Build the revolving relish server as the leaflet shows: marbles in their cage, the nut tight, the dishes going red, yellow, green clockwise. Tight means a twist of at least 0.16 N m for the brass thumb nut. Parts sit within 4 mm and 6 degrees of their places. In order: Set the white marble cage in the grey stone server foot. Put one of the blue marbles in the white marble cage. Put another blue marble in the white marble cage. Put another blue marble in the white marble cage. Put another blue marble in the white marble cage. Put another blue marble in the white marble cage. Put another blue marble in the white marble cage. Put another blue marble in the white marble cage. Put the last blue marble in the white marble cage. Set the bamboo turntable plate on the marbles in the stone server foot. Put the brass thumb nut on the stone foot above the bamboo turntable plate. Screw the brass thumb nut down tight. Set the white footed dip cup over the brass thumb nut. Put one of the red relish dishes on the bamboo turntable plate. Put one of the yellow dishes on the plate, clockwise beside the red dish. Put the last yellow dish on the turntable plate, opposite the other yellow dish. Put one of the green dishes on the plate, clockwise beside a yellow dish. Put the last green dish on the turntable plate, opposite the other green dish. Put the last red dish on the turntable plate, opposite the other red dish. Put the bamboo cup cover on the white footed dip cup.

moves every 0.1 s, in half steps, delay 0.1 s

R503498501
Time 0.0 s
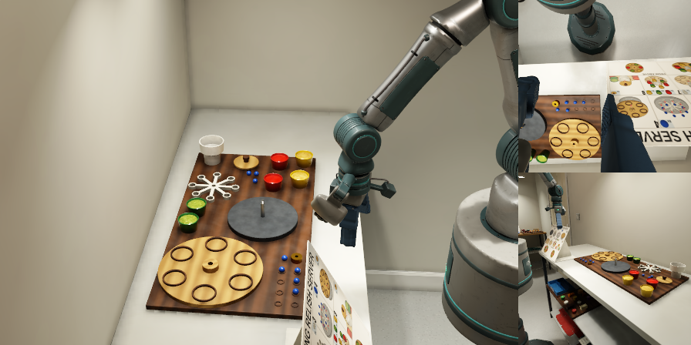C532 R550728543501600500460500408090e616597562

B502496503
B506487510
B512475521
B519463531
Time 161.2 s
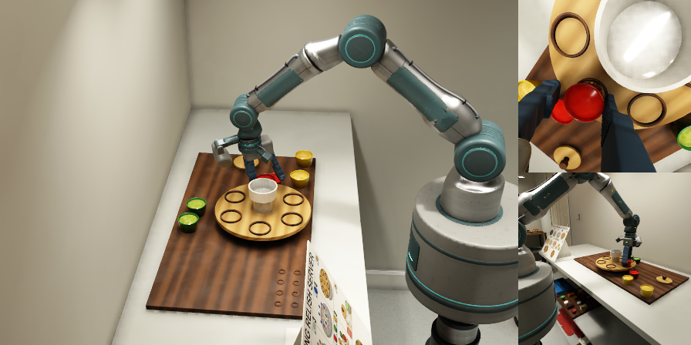C532 R500775667512599504408512463067e566653645

hold
hold
R499474497
R497448496
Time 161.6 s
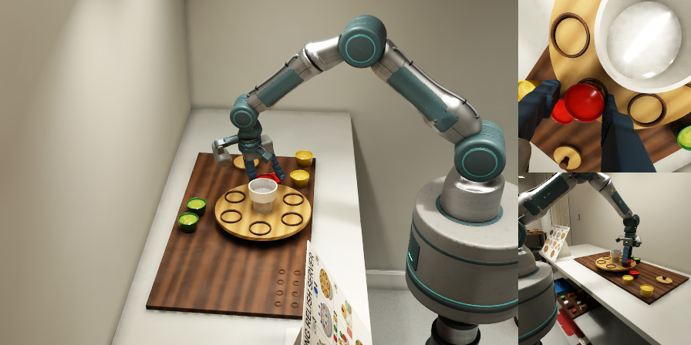C532 R500775668512599504408512463067e566653645

R496426498
R500424504500496500500
R517442528500488500500
R540468555500478500500
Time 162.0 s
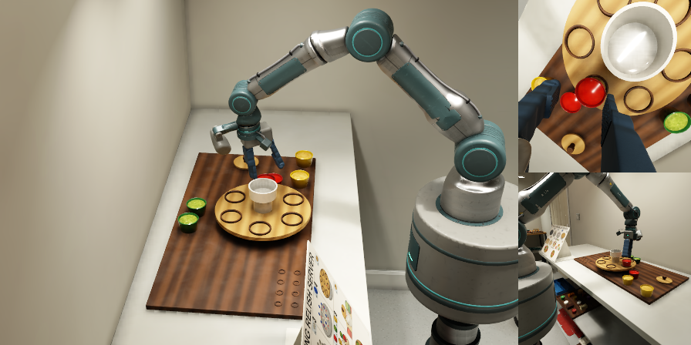C532 R499763668511599505408512462067e570648644

R557494577500470500500
R564508588500468500500
R565516591500466500500
R566516589501466498500
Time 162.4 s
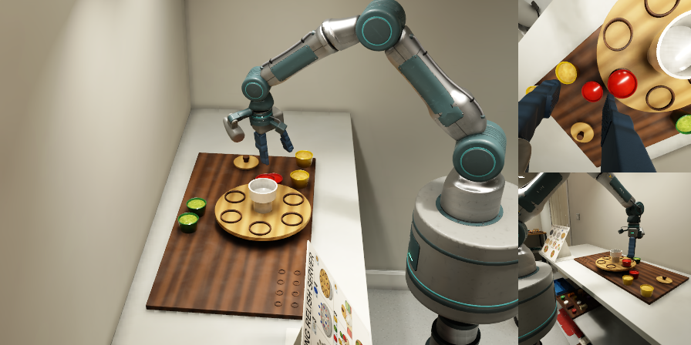C532 R509760682510599506417511446067e577643649

R567516588501466498500
R565516588501466499500
R566520586501466499500
R561526582502468499500
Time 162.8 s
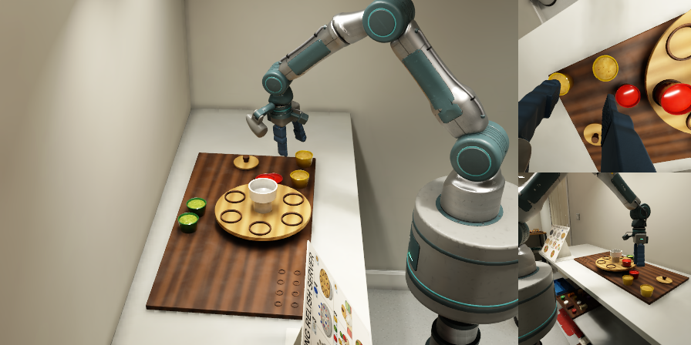C532 R522764700508599508433511427067e583641658

R552536566502476499500
R537542548502482499500
R520534523502490499500
R508520507
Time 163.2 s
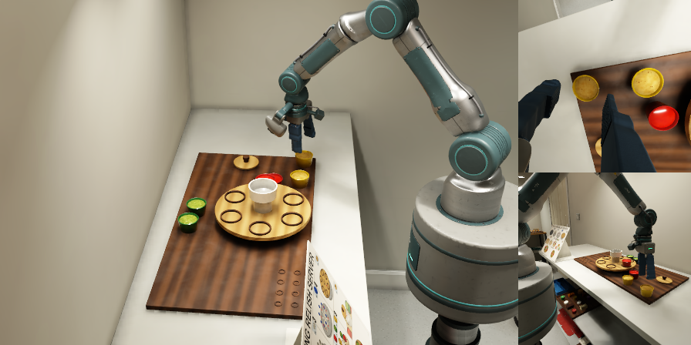C532 R532771715507599509447511416067e585644666

R504506498
hold
R502498499
hold
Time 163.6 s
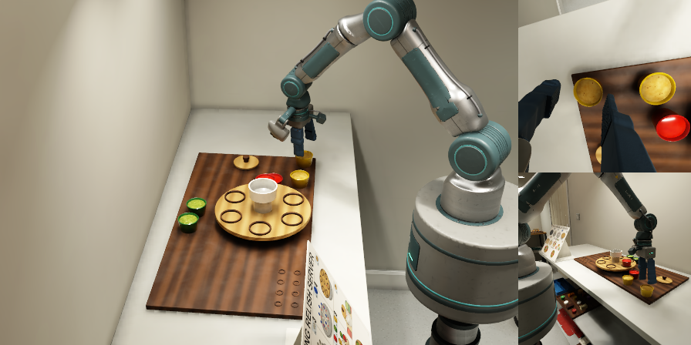C532 R534774716507599510449512415067e585645668

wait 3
R500498496
hold
hold
R502496499
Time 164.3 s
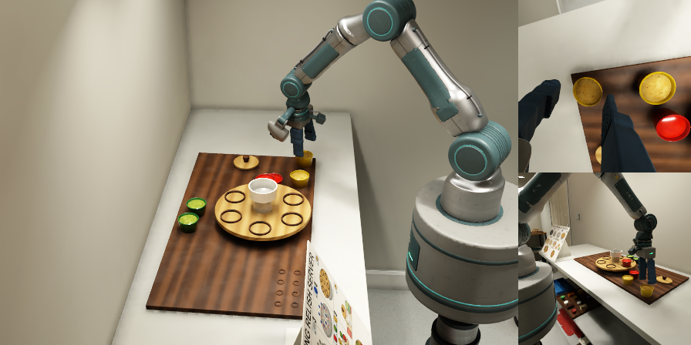C532 R533775716507599510449512415067e584645668

hold
R503508501
R504528503
R504544507
R504544507
R504536503
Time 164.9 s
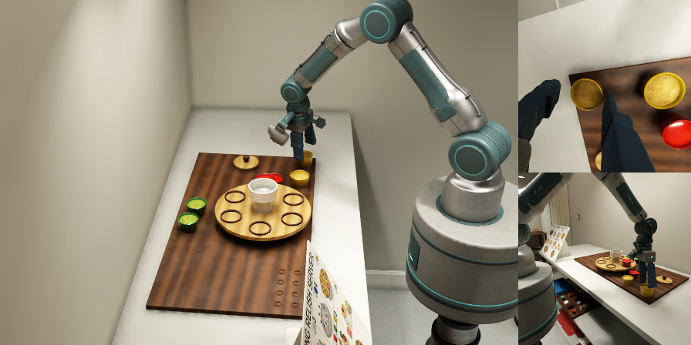C532 R533780717507599510448512415067e582648670

R504524500501498502500
R504514498
hold
hold
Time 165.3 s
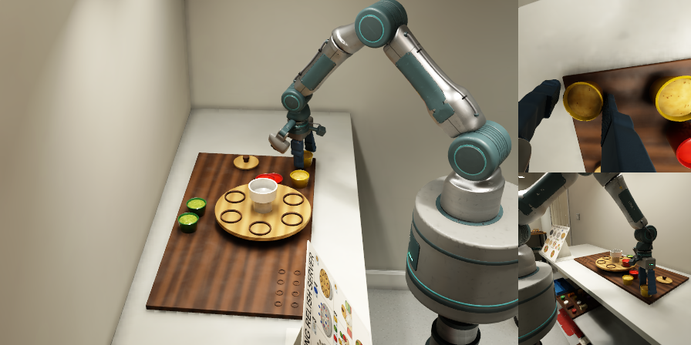C532 R534786718506599510449512415067e580651672

hold
R503496501500500500460
R504496503500500500460
R505498502500500500460
R504498498500500500460
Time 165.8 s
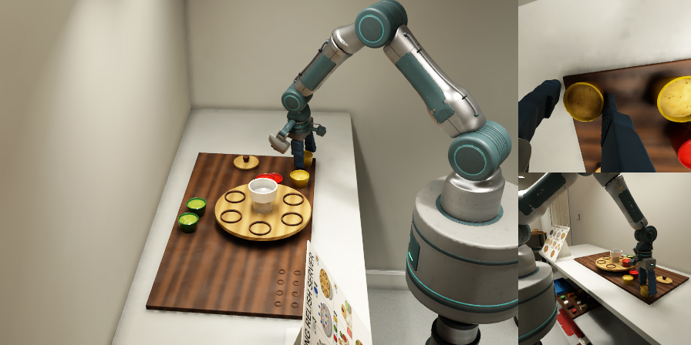C532 R534786718506599510449512415061e580651672

R503498496500500500490
R501498497500500500490
R501498497500500500490
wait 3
R501478493
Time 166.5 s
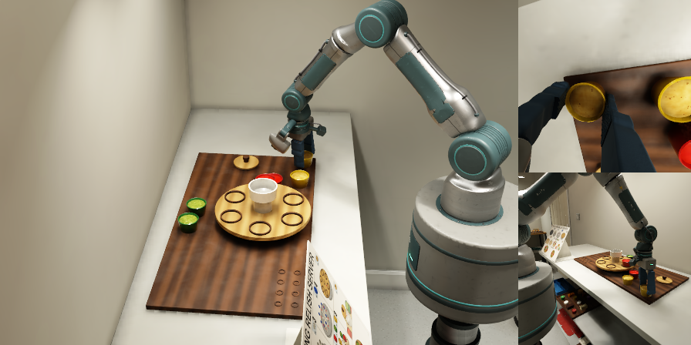C532 R534786718506599510449512415056e580651672

R501456484500498500500
R498438461500494500500
R494438434500490500500
R490448411500486500500
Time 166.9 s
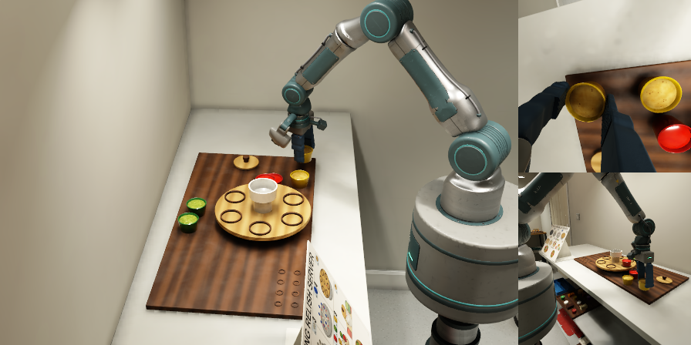C532 R534778713506599510451512413056e583647668

R489462399500484500500
R488474396499482498500
R489480395499482498500
R488482394498484501500
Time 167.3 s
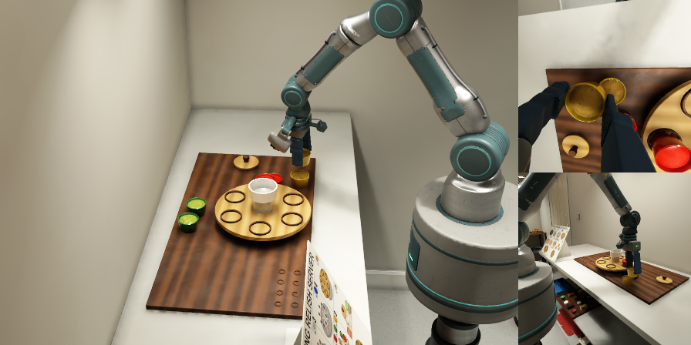C532 R531771693505599512462513408056e586638656

R489482392498484501500
R488482393498484501500
R487484394498482500500
R487486394498482500500
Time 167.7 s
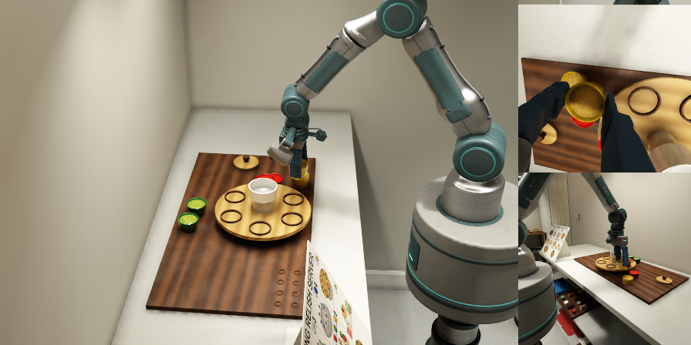C532 R529768672503599512473512405056e587634645

R489490398500484500500
R491506414500486500500
R492520436498490500500
R497524466
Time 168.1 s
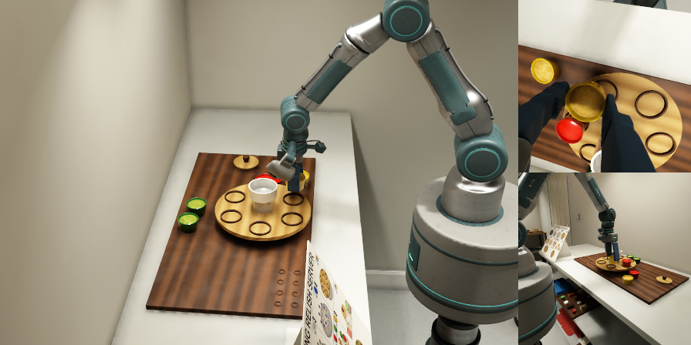C532 R526768653502599513484513402056e587632635

R501518488498498500500
hold
R502500500
hold
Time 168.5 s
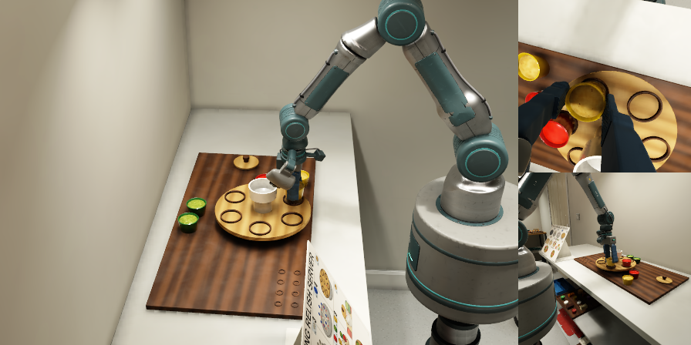C532 R526771650502599512485512402056e585634633

hold
hold
hold
R502498502
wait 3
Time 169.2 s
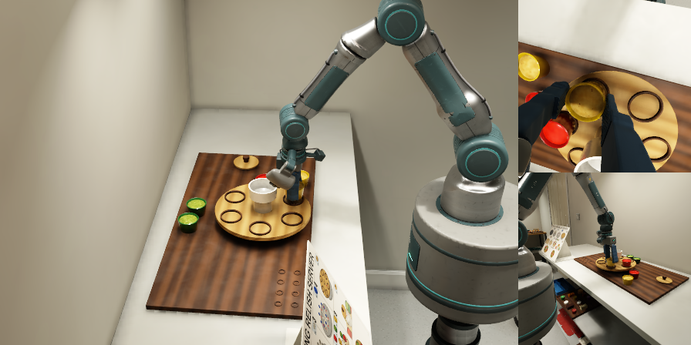C532 R526771650502599512485512402056e584634634

R502506500500500498500
R500516500498500496500
R500518500
R500512500
hold
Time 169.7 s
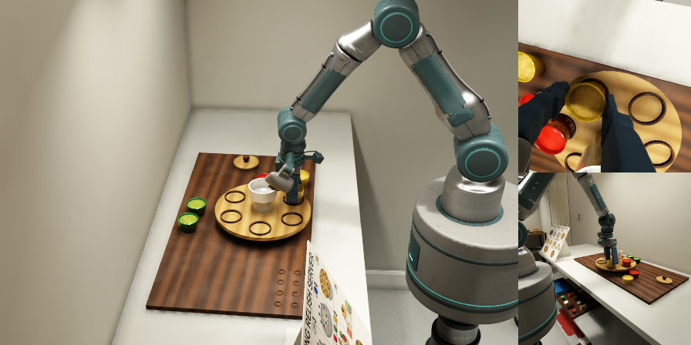C532 R525774650504599510486511402056e582636634

hold
R502502500
hold
hold
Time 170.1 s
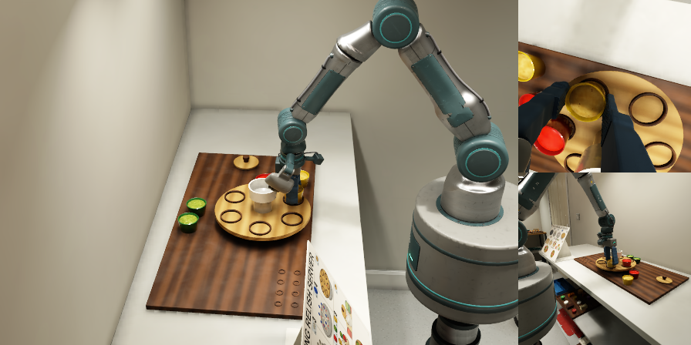C532 R525775651503599511486511402056e582636634

hold
R504500496498502500511
R504498494
hold
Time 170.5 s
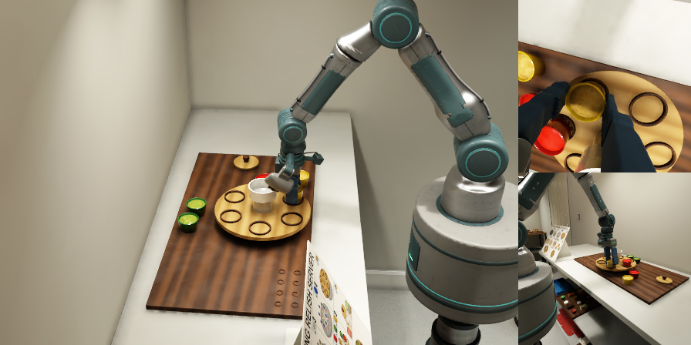C532 R525775650503599511485511402058e582636634

R502496498
hold
R502496500
hold
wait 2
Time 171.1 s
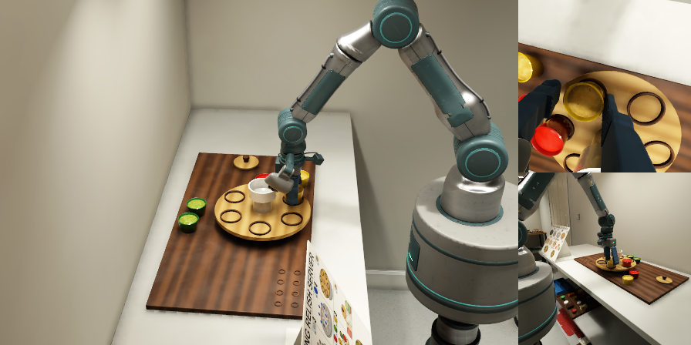C532 R525775650503599510485511402067e582636634

R502476498
R499454494
R499434492
R502430496
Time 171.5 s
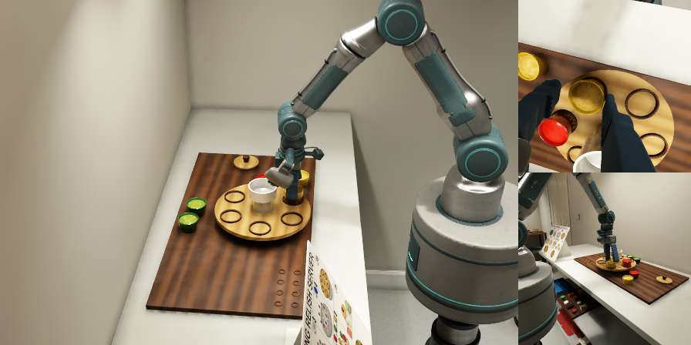C532 R525769649503599510485511402067e585634633

R506442518500496500500
R510464543502494500500
R516490571502492500500
R520506589500492500500
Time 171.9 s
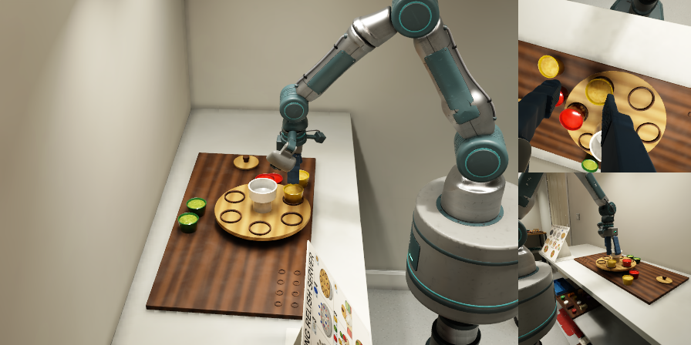C532 R526759654502599511488511401067e592629634

R525516599500490500500
R524522599502490500500
R524534592502490500500
R520544580502492502500
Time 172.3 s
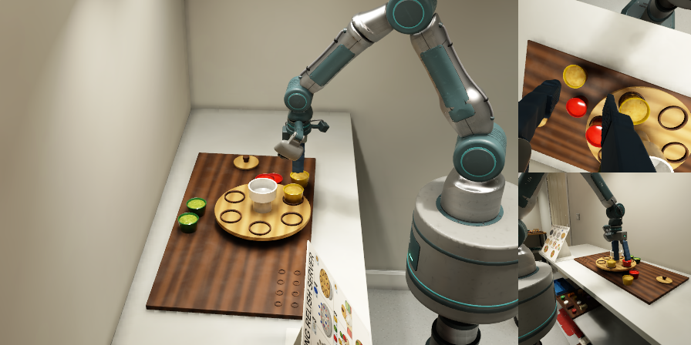C532 R530763674502599511495511401067e592631642

R515550556
R509546532504498502500
R504530512502498500500
R504516502
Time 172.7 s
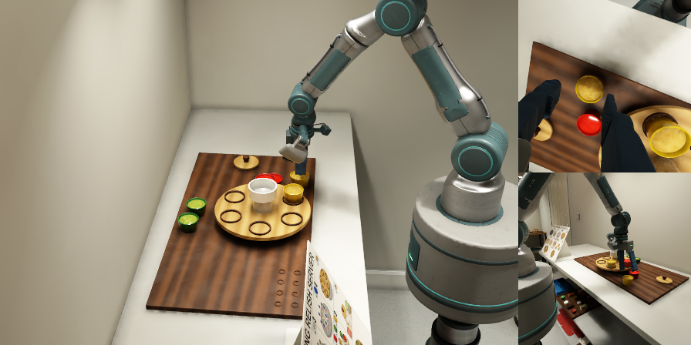C532 R533773685500599511498511401067e588635650

hold
hold
hold
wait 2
R500498496
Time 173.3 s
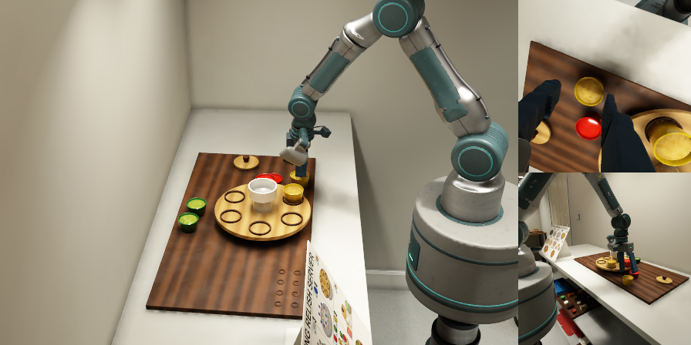C532 R533774685501599511498511401067e587636651

hold
hold
hold
R502518500
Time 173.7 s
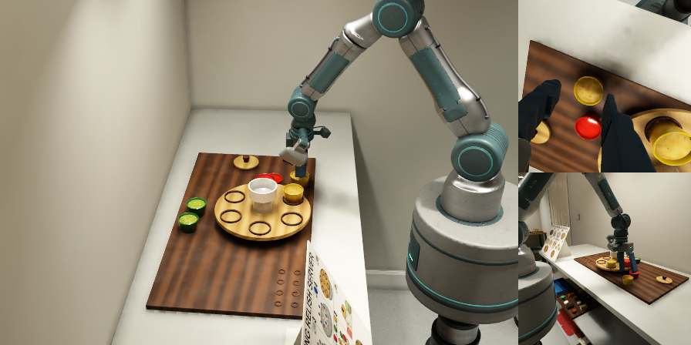C532 R533774685501599511498511401067e586636651

R502540502
R502550504
R502542504
R504530502502500502500
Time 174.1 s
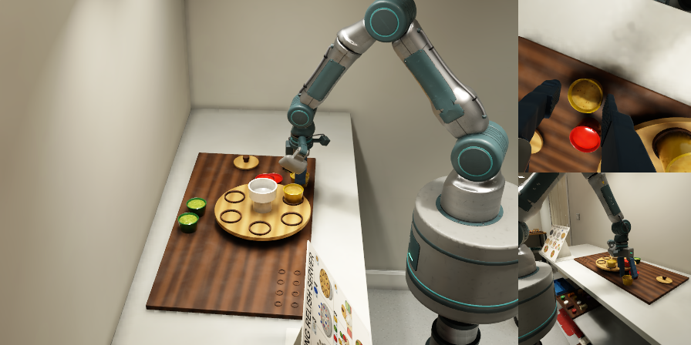C532 R533782686501599511498511401067e582640654

R504520500
hold
hold
hold
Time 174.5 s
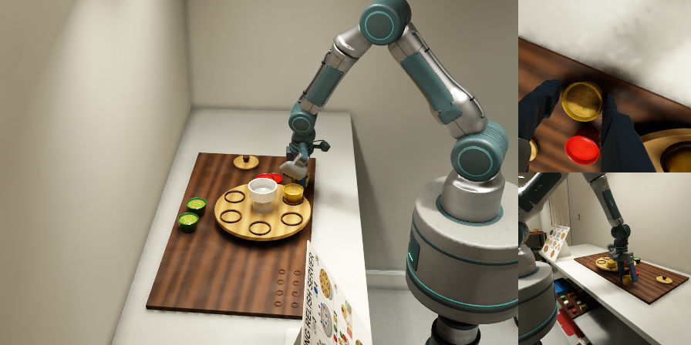C532 R533786686500599512498512401067e580643655

R500498500500500500460
R500498502500500500460
R502498502500500500460
R504498500500500500490
R502498500500500500490
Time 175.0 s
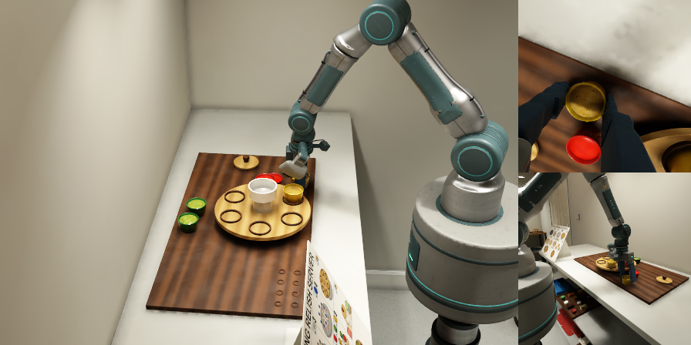C532 R533786687500599512498512401055e580643655

R502498498500500500490
hold
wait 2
R502476498
R500448496
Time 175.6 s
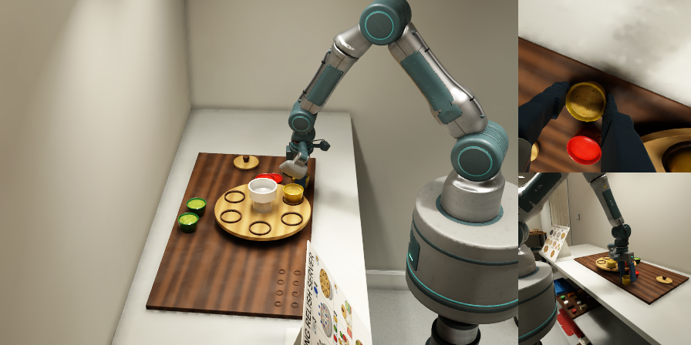C532 R533786687500599512498512401055e580643656

R494418490
R487402481500498500500
R475398469500496498500
R466402458500494498500
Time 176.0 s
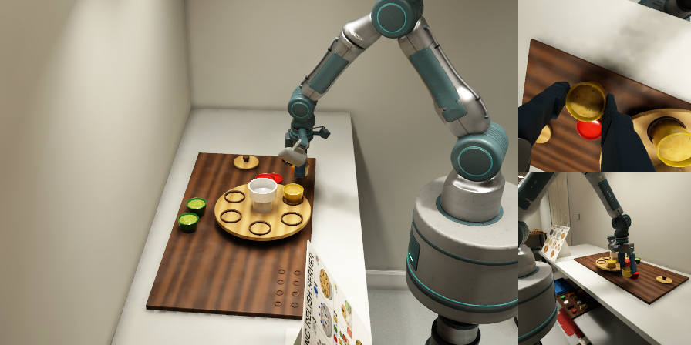C532 R531772685500599512498512401055e587636651

R455418443500492500500
R447432432500492500500
R439450424500490500500
R432464418500488500500
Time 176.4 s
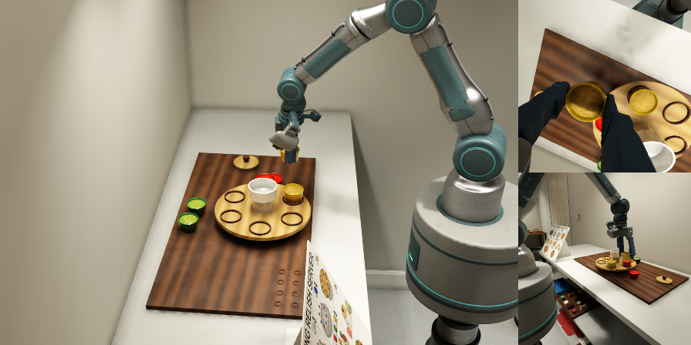C532 R523755675500599512503512401055e592631642

R432480415500488502500
R432490415500490502500
R431494415498490502500
R431496414498488502500
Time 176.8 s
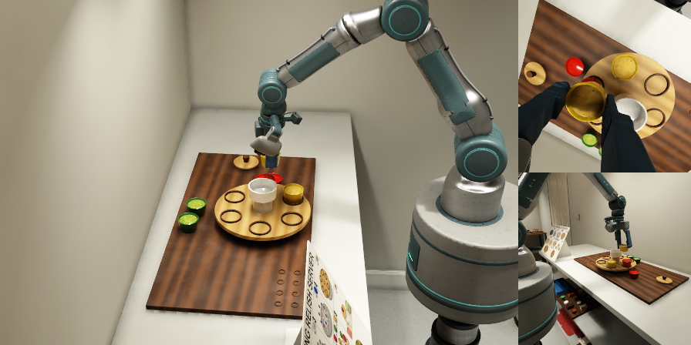C532 R508751658499599512511512401055e586633635

R430498414500488502500
R431502415500490502500
R434514417500490502500
R441528426499490502500
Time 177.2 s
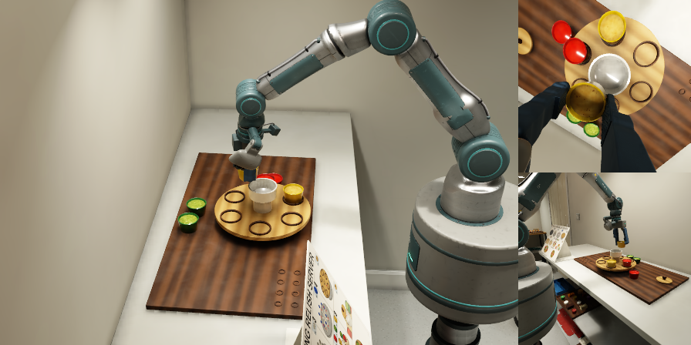C532 R493751640498599512519512403055e577639628

R460554451499492502500
R480574475
R497578495
R502564501
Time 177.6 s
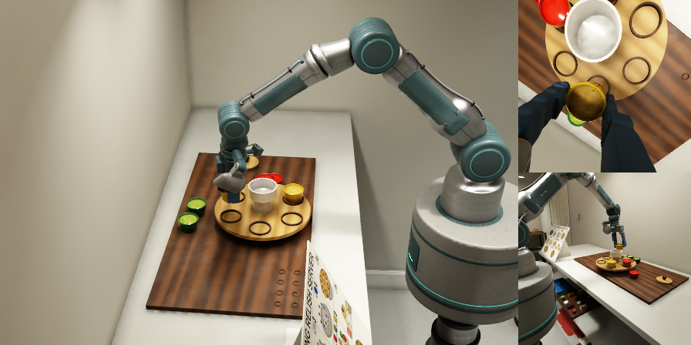C532 R484761629497599512524512404055e568648623

R503540503
R503520503500500500500
hold
hold
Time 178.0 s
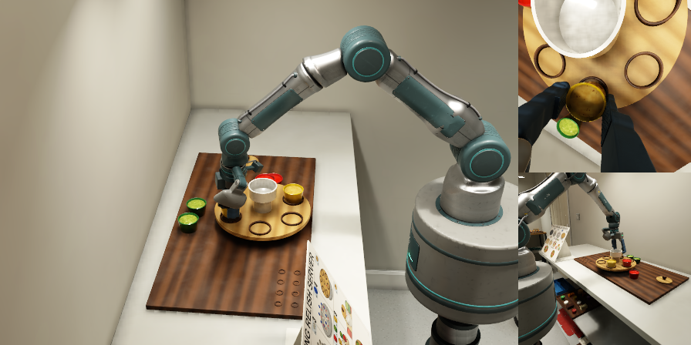C532 R484771629497599511524512404055e564652623

hold
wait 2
R503498503
hold
hold
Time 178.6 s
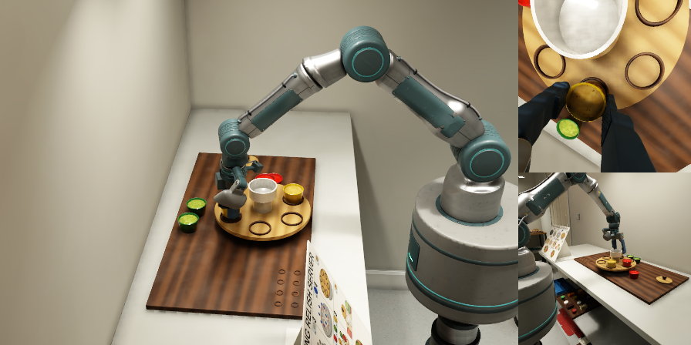C532 R484772630497599511524512404055e564652623

hold
R502504501
R499512502
R499514502
R502508501
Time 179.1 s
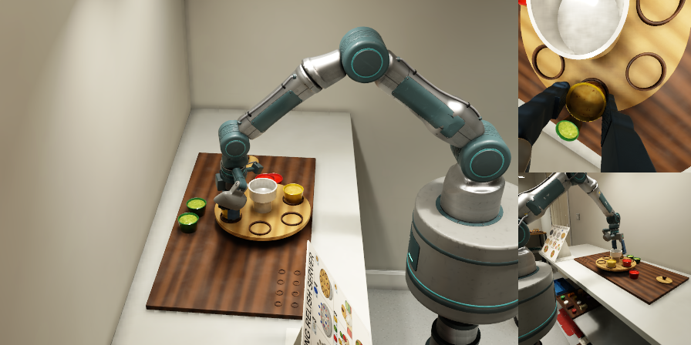C532 R484773630497599511524512404055e563653623

R502502501
hold
R502498501
hold
